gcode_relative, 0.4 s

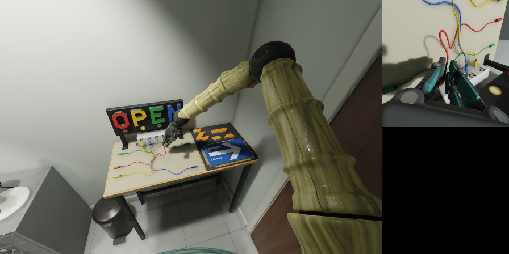R 832 41 99, 16 43 -89, 38 80 46, 11. Camera 136 -15 757, 78 -11 -62, -14 -99 0

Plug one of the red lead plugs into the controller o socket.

G91 G1 X17.9 Y47.9 Z-21.9 A-19.5 B3.5 C21.7 S0.0
